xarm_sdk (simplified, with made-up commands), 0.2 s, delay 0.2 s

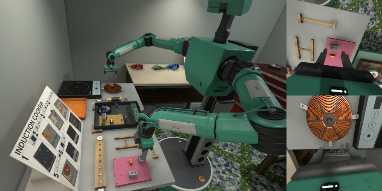R 636 -516 69, 0 0 -100, 99 17 0, 80. L 545 326 84, 0 0 -100, 0 100 0, 48. Base. Camera 724 764 661, -27 -82 -50, -96 25 12
right.set_servo_cartesian([635.9, -516.4, 68.7, 179.9, 0.0, 99.6])
right.set_gripper_position(622)
left.set_servo_cartesian([545.4, 325.6, 83.5, -179.8, 0.1, -179.9])
left.set_gripper_position(371)
base.move(0.0, 0.0, 0.0)

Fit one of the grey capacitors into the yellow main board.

right.set_servo_cartesian([635.9, -516.5, 68.8, 179.9, 0.0, 99.6])
left.set_servo_cartesian([545.7, 324.4, 59.5, -179.8, 0.1, -179.9])
